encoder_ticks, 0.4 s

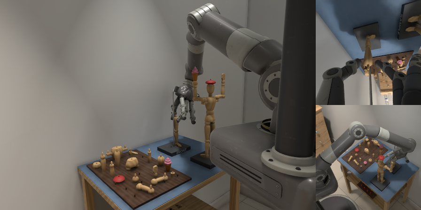R joints -8 54 -33 74 25 91 115, 706 -20 179, -4 42 -91, -100 -2 4, 37, tips 0 -32 176, 30 120 161, 0 29 178, -30 123 158. Torso joints 792. Camera -278 472 454, 91 -36 -19, -37 -93 -3
1961,2668,1673,2889,2328,3079,3360,37,0,-32,176,30,120,161,0,29,178,-30,123,158,792

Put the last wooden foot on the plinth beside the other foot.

1915,2588,1653,2903,2273,3137,3404,38,0,-32,175,30,124,157,0,29,178,-30,124,157,792
